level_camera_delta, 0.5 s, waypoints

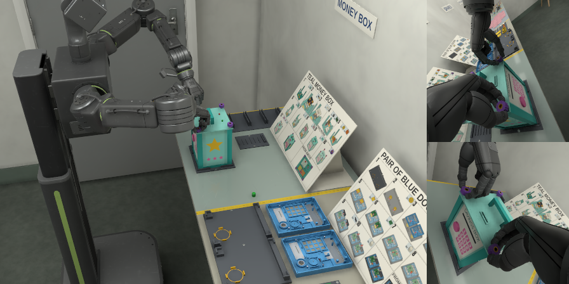R -70 906 1369, -1 100 -1, 75 1 66, 14, tips 12 25 104, 20 52 105, 5 51 105, -8 34 55, -18 33 49. L -99 906 1506, -1 100 1, -57 -2 82, 13, tips 12 -27 104, 20 -54 106, 5 -52 105, -8 -33 55, -18 -33 49. Base. Camera 1092, -1 58 82, 100 2 0

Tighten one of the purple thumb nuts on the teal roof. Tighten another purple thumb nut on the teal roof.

R500499501500571499486t502519493i499492498m500491496r500500497l501500496 L502499499498571500487t503480493i498511496m500509496r500500497l501500498 B500500500
